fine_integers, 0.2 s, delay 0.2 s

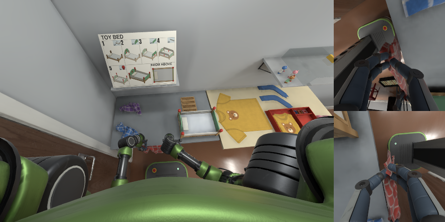R 290 -46 78, -11 -11 -99, -99 1 11, 0, tips 0 -7 147, 12 5 148, -12 6 147. L 293 151 73, -20 -18 -96, 90 -42 -11, 0, tips 0 7 147, 12 -9 148, -12 -5 148. Base. Camera 95 -3 1004, 47 -3 -88, -6 -100 0
28998,-4555,7767,21130,-21159,-20,0,0,-747,14675,1151,514,14769,-1152,552,14731,29292,15111,7338,25754,16716,-4239,0,0,739,14673,1152,-930,14801,-1151,-536,14752,0,0,0

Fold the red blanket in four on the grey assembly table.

34551,-4557,5265,20294,-20588,-362,0,0,1768,13156,1152,-1434,13730,-1151,-1308,13738,35722,15293,5003,25714,17975,-4872,0,0,-1847,13211,1151,1122,13797,-1152,1348,13718,1,-6,1
